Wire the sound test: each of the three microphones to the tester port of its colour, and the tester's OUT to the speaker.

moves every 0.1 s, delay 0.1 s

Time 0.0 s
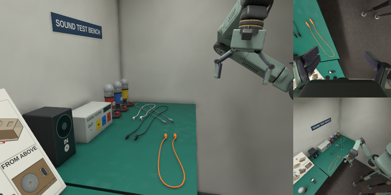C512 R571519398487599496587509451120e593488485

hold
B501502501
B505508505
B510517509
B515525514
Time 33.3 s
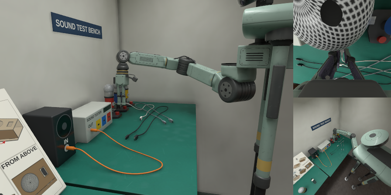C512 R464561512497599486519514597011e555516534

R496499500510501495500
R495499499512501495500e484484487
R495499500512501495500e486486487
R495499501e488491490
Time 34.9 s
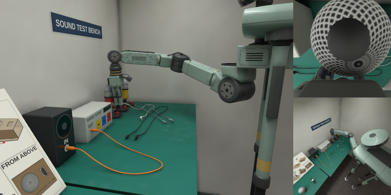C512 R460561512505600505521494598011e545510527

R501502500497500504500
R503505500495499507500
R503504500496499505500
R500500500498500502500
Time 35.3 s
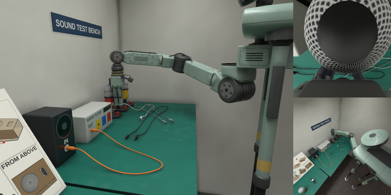C512 R461562512500600501521499598011e549512530

R497500500
R495500501
R494501502
R493501502
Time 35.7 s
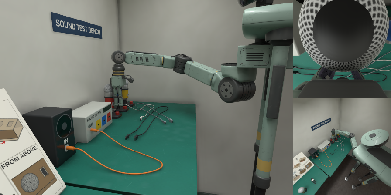C512 R460562512499600499520501598011e549512530

R490501503
R488501503
R489501503e494497496
hold
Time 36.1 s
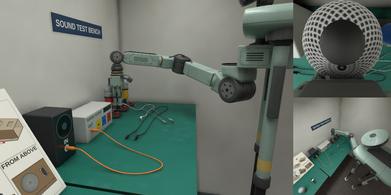C512 R459562513500600499520501598011e547512529

R496501501
R500501500
R501501500
hold
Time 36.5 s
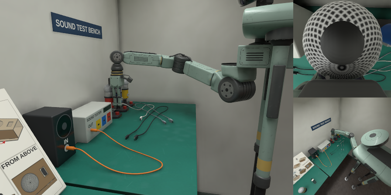C512 R459562513499600499520501598011e548512530

hold
hold
R500501500500500500514
R500500500
R500499500
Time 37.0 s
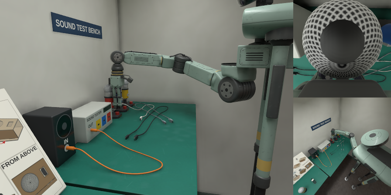C512 R459562513498600499520501598012e548512530

R500498500
R502494499
R505490499500499500500
R510486498500491500500
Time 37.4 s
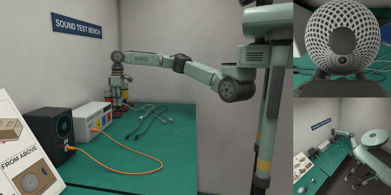C512 R459561513498600499520501598025e549511530

R514484497500482500500
R517486496500475500500e513493505
R517488495500471499500e513495505
R517494496501469499500e512500506
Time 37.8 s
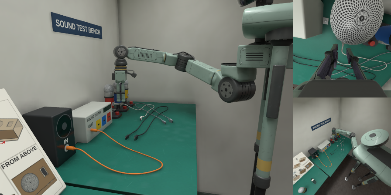C512 R466554511498600499490501600025e554509532

R518500495500469500500e512503507
R520506494500469499500
R520510493500470499500
R521516492500469500500
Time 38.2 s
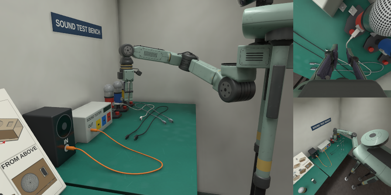C512 R473554509499600499451500587025e559510535

R523520491500469500500e517514510
R522520491500469499500e515512508
R520520492500469499500e512514507
R519519492500470500500e513515507
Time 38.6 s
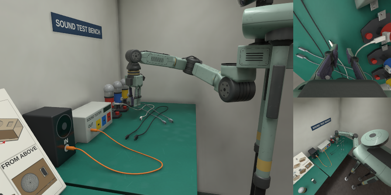C512 R484563505500600500413500549025e567518540

R518518493500472500500e512514506
R511511496500481500500
R503503499
hold
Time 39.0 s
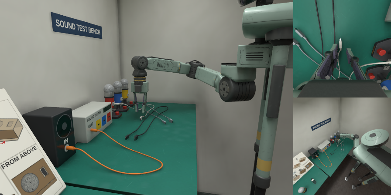C512 R490569503499600500402499518025e571522542

hold
R499508498
R499517496
R499519497
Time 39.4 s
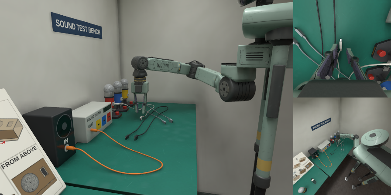C512 R490571502500600500402500518025e571523542

R500515499
R500511500
R499509501
R493505502
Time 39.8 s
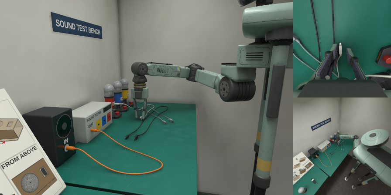C512 R490578502500600500402500518025e570528542

R487501502e488497496
R484500503e488496496
R485498503
R492490502
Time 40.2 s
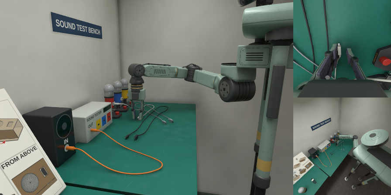C512 R484579503500600500402500518025e565527540

R499482501501500501500
R506484500502500507500
R511491501503500513500
R513494502503500517500e540504510
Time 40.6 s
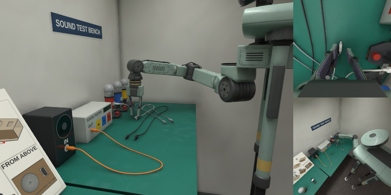C512 R484573503493600502402492518025e572525542

R512494501502500516500e539504508
R507496500501500510500e523504504
R502499500
hold
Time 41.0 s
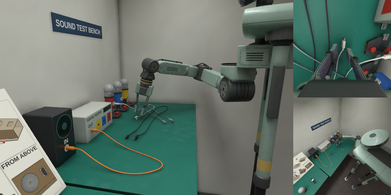C512 R488571503474596504405474518025e582527544

hold
R509509498500504500493
R516517497500508500500
R510517498
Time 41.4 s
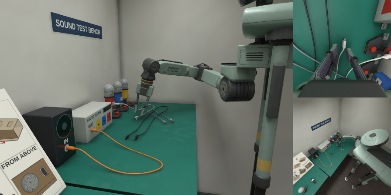C512 R491574503474596506406474522024e585528545

R500514500500502500500
R493508502501502503500
R490502503503504508500
R490500503503507510500
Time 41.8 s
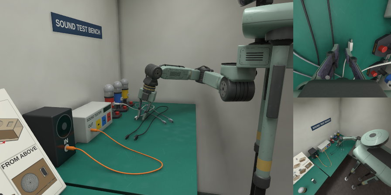C512 R491578503471595508408470526018e585531545

R490500503503510510500
R490500503503511507500e494497499
R489500502502511504500e487495498
R487501503500509502500e486497498
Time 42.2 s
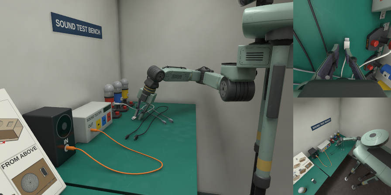C512 R486578505462591518417458537018e583530545

R488501503499506499500
R491502504496503493500
R494502504493501487500
R495503504491500484500
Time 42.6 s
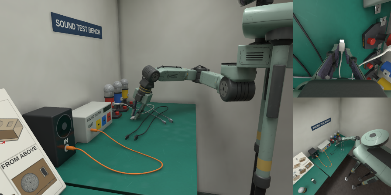C512 R482578506470594517418466546018e576529543

R496503503491500484500
R497503503491500484500
R497503502492499486500
R498502501495499492500
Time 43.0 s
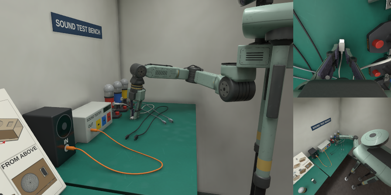C512 R481579507494600503413493549018e566529541

R499501500498500497500
R500501500
hold
hold
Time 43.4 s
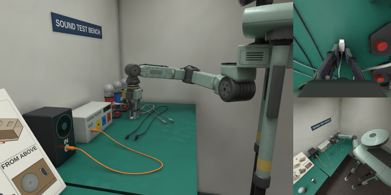C512 R480579507499600500413499548018e564529540

R501501500501500501482
hold
R501501500500500500500
R501499500
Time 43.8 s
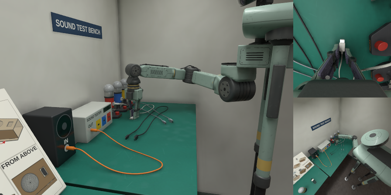C512 R481579507499600501413498548016e564529540

R500491499e499492499
R499482497500502500500e498486498
R497477493500510500500
R496476487499520500500
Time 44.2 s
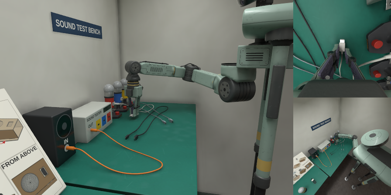C512 R480573506499600501416499554015e563525539

R495477482499526500500
R495478479499529500500e489483493
R495483477499530499500e488483492
R494488475499531499500e487488492
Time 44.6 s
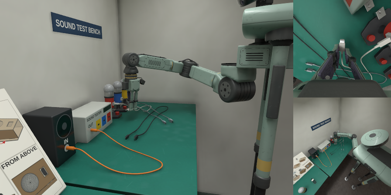C512 R478563497499600500446500584015e558518536

R494495473499531500500e487491492
R493500472498531500500e486491491
R492504471498531500500
R490508472499530500500
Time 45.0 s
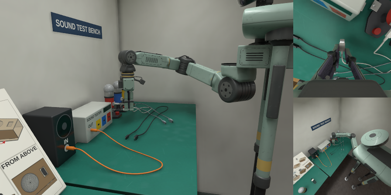C512 R475563484499600498491502600015e552514532

R487510477499526500500
R483511484499520500500
R479512493499511500500
R477511499e485504491
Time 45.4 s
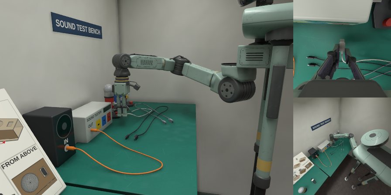C512 R468568477499600497521503598015e544515527

R485506502500501500500
R496501501
hold
hold
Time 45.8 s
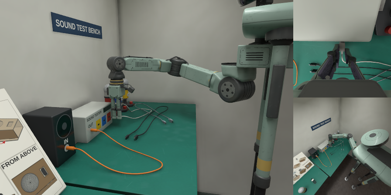C512 R464569477499600497522503598015e541516526

R495500501
R491500502500500499500
R492500502
R494500501
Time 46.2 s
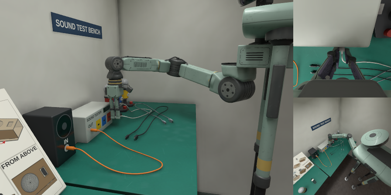C512 R461569478500600497522503598015e539516524

R494500502
R492500502
R489500503
R487500503
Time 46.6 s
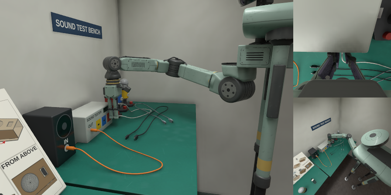C512 R459569478501600497522502598015e537517523

R490500503501500502500
hold
R496500501
R501500500
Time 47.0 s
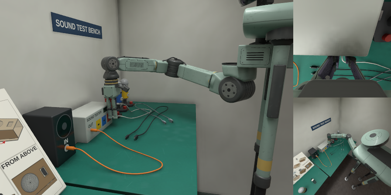C512 R459569478502600498521502598015e537517522

hold
R501499500
hold
hold
R501499500500500500510
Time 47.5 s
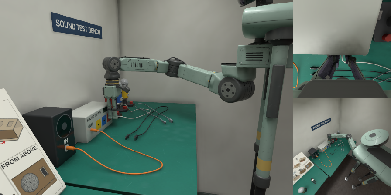C512 R459569478500600498522502598015e537517523

R501498500
R500498500
R500498500
R502495500e502494500
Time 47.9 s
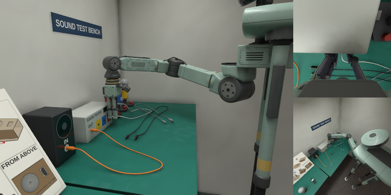C512 R459569478500600498521502598025e538516523

R504491499500499500500
R509487498499493500500
R514484497499485499500
R517485495498478499500
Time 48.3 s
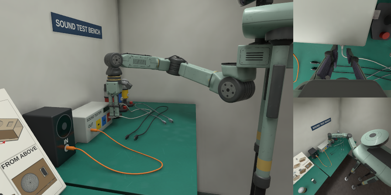C512 R462564478500600497514503599025e539514524

R518487493498473499500e508498505
R517493489498471498500e503500502
R514498484498471498500e498505500
R512504478497471498500e494509498
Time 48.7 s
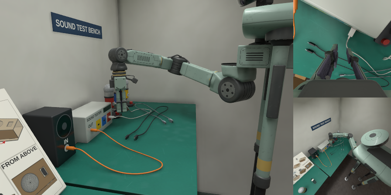C512 R470559473504600495468506594025e541515526

R511509474497471498500e490510495
R510512471498471499500e488510493
R509514470498472499500
R508515470498471499500
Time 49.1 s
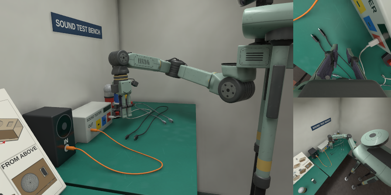C512 R475564460509599494430510571025e536519523

R507515472498471499500
R508515472497471498500e485510488
R507513475497474498500
R504507485499484500500
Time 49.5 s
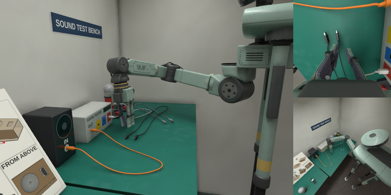C512 R478571448513599495407514535025e530524518

R501502495
hold
R500500500
R498502500499500499489
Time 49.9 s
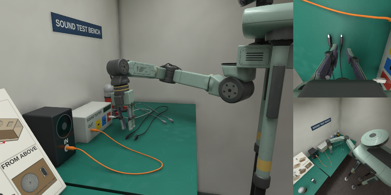C512 R478571447513599496406513531025e529525517

R488509499499499500500
R479516498500499500500
R485518498
R498514498500499499500
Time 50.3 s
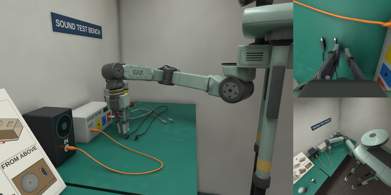C512 R472577446514599496406514529014e526528514

R506507498499499496500
R508501498497499491500e497503497
R508499497496499489500e496496495
R508499497497499488500e496490494
